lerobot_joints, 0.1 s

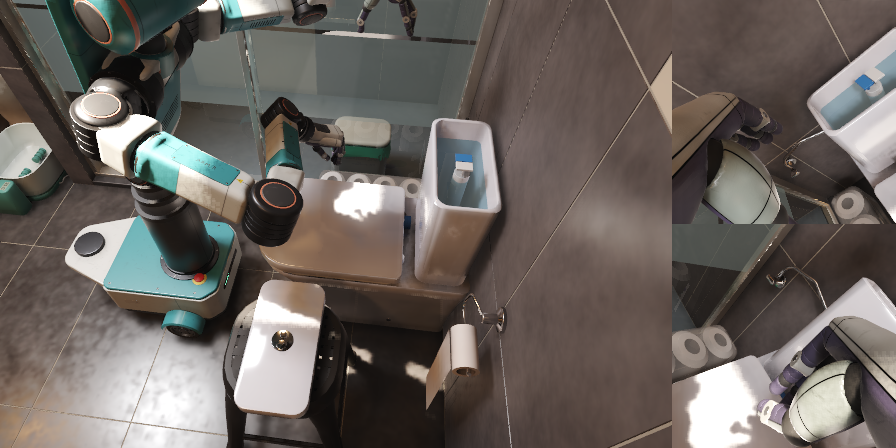R joints 89 19 -100 121 24 -78 82, 478 100 652, 14 4 -99, 87 47 14, 1, tips 21 36 123, 20 58 122, 5 47 120, -12 48 118, -26 54 107. L joints 90 40 -33 109 57 -115 42, 590 211 962, 0 0 -100, -100 0 0, 93, tips 15 10 122, 21 -103 119, 4 -105 123, -13 -106 119, -28 -102 98. Torso joints 168. Camera 594 -781 1508, -7 60 -79, 99 12 1
{"right_j1.pos": 89.2, "right_j2.pos": 19.4, "right_j3.pos": -100.1, "right_j4.pos": 121.5, "right_j5.pos": 24.1, "right_j6.pos": -78.2, "right_j7.pos": 82.2, "right_grip.pos": 2, "right_thumb_x.pos": 21.0, "right_thumb_y.pos": 35.9, "right_thumb_z.pos": 123.0, "right_index_x.pos": 20.4, "right_index_y.pos": 57.6, "right_index_z.pos": 121.7, "right_middle_x.pos": 4.9, "right_middle_y.pos": 47.1, "right_middle_z.pos": 120.4, "right_ring_x.pos": -11.6, "right_ring_y.pos": 47.7, "right_ring_z.pos": 117.6, "right_little_x.pos": -25.7, "right_little_y.pos": 53.6, "right_little_z.pos": 106.7, "left_j1.pos": 90.4, "left_j2.pos": 39.7, "left_j3.pos": -33.2, "left_j4.pos": 108.6, "left_j5.pos": 57.1, "left_j6.pos": -115.2, "left_j7.pos": 41.8, "left_grip.pos": 100, "left_thumb_x.pos": 15.0, "left_thumb_y.pos": 9.7, "left_thumb_z.pos": 122.0, "left_index_x.pos": 21.2, "left_index_y.pos": -103.4, "left_index_z.pos": 119.1, "left_middle_x.pos": 4.0, "left_middle_y.pos": -104.9, "left_middle_z.pos": 122.9, "left_ring_x.pos": -12.5, "left_ring_y.pos": -105.6, "left_ring_z.pos": 119.4, "left_little_x.pos": -28.4, "left_little_y.pos": -101.5, "left_little_z.pos": 98.4, "t1.pos": 167.9}

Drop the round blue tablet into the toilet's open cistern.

{"right_j1.pos": 89.2, "right_j2.pos": 19.4, "right_j3.pos": -100.1, "right_j4.pos": 121.5, "right_j5.pos": 24.1, "right_j6.pos": -78.2, "right_j7.pos": 82.2, "right_grip.pos": 18, "right_thumb_x.pos": 25.7, "right_thumb_y.pos": 18.9, "right_thumb_z.pos": 125.0, "right_index_x.pos": 19.9, "right_index_y.pos": 63.7, "right_index_z.pos": 122.7, "right_middle_x.pos": 4.8, "right_middle_y.pos": 40.4, "right_middle_z.pos": 116.5, "right_ring_x.pos": -10.6, "right_ring_y.pos": 40.9, "right_ring_z.pos": 113.7, "right_little_x.pos": -23.2, "right_little_y.pos": 48.1, "right_little_z.pos": 104.6, "left_j1.pos": 90.4, "left_j2.pos": 39.7, "left_j3.pos": -33.2, "left_j4.pos": 108.6, "left_j5.pos": 57.1, "left_j6.pos": -115.2, "left_j7.pos": 41.8, "left_grip.pos": 100, "left_thumb_x.pos": 15.0, "left_thumb_y.pos": 9.7, "left_thumb_z.pos": 122.0, "left_index_x.pos": 21.2, "left_index_y.pos": -103.4, "left_index_z.pos": 119.1, "left_middle_x.pos": 4.0, "left_middle_y.pos": -104.9, "left_middle_z.pos": 122.9, "left_ring_x.pos": -12.5, "left_ring_y.pos": -105.6, "left_ring_z.pos": 119.4, "left_little_x.pos": -28.4, "left_little_y.pos": -101.5, "left_little_z.pos": 98.4, "t1.pos": 167.9}
